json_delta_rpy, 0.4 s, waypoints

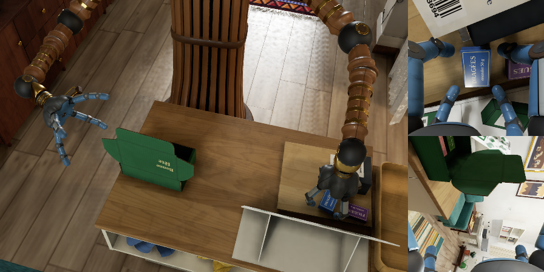R 749 -261 1025, 37 90 -25, 72 -11 69, 195, tips 0 -137 159, 138 0 162, 0 137 162, -138 0 161. L 763 582 889, -4 3 -100, -40 92 4, 101, tips 0 61 179, 60 0 178, 0 -60 179, -60 0 179. Base. Camera 1537 283 2119, -61 -11 -78, -19 98 1

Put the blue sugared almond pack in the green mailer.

{"right": {"position": {"x": -0.4, "y": 0.0, "z": 0.1}, "rotation": {"roll": 0.1, "pitch": 0.0, "yaw": 0.0}, "thumb": {"thumb_x": 0.0, "thumb_y": 0.1, "thumb_z": 0.1}, "index": {"index_x": 0.3, "index_y": -0.1, "index_z": -0.2}, "middle": {"middle_x": -0.1, "middle_y": 0.9, "middle_z": -0.8}, "ring": {"ring_x": 0.2, "ring_y": 0.0, "ring_z": 0.4}}, "left": {"position": {"x": -0.3, "y": -0.5, "z": -10.3}, "rotation": {"roll": -0.4, "pitch": -0.2, "yaw": 0.0}, "thumb": {"thumb_x": 0.0, "thumb_y": 0.2, "thumb_z": 0.0}, "index": {"index_x": 0.5, "index_y": 0.0, "index_z": -0.1}, "middle": {"middle_x": 0.0, "middle_y": -0.7, "middle_z": -0.1}, "ring": {"ring_x": -0.5, "ring_y": 0.0, "ring_z": -0.1}}}
